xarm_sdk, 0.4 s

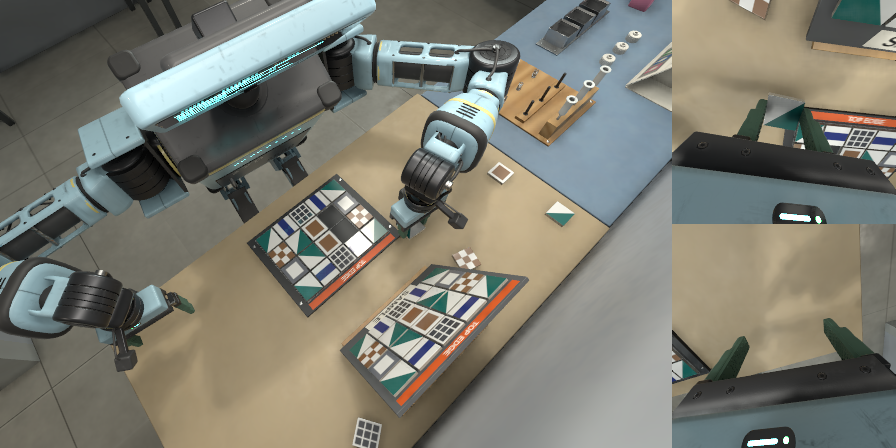R 347 -372 89, 0 0 -100, -1 -100 0, 105. L 463 186 64, 2 1 -100, 1 -100 -1, 47. Base. Camera 664 -106 774, -39 19 -90, 56 83 -7
right.set_servo_cartesian([347.1, -371.7, 89.1, 179.9, -0.1, -0.5])
right.set_gripper_position(809)
left.set_servo_cartesian([463.3, 186.5, 63.6, -179.6, -0.9, 0.4])
left.set_gripper_position(363)
base.move(0.0, 0.0, 0.0)

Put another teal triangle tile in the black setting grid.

right.set_servo_cartesian([347.4, -371.6, 89.8, 179.9, -0.2, -0.5])
left.set_servo_cartesian([390.7, 99.3, 57.7, -179.9, -0.7, 5.2])
left.set_gripper_position(302)
